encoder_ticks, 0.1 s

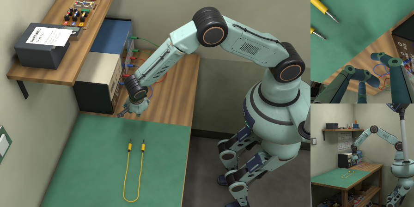R joints -4 43 87 -24 45 105, 554 -33 78, 2 -28 -96, 11 -95 28, 46, tips 0 28 103, 28 16 147, -28 16 146. Torso joints 278. Base. Camera 537 906 1211, -4 -66 -75, -100 9 -2
2006,2540,3037,1772,2555,3239,46,0,28,103,28,16,147,-28,16,146,278,0,0,2048

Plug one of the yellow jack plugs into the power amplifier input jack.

1945,2599,2925,1787,2648,3354,46,0,28,102,28,15,146,-28,16,146,278,0,0,2048
